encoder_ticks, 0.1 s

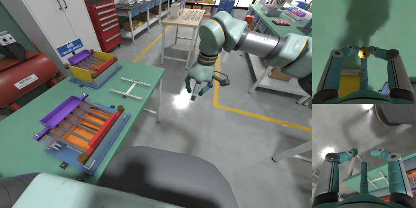R joints 100 23 -87 96 -120 119 105, 493 -77 990, 0 0 -100, -30 95 0, 36, tips 0 -26 146, 22 13 146, -23 13 147. L joints 111 107 -102 49 -136 112 -74, 94 827 857, 0 0 -100, 94 35 0, 22, tips 0 20 146, 17 -10 145, -16 -9 145. Torso joints 302. Base. Camera 101 19 1335, 65 13 -75, 19 -98 0
3190,2315,1062,3136,682,3399,3247,36,0,-26,146,22,13,146,-23,13,147,3308,3269,886,2606,503,3319,1208,22,0,20,146,17,-10,145,-16,-9,145,302,0,0,2048

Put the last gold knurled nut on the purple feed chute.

3190,2315,1062,3136,682,3400,3247,37,0,-26,146,22,13,146,-24,13,147,3307,3270,887,2606,503,3319,1207,7,0,-2,135,-7,6,129,8,7,129,302,0,0,2050
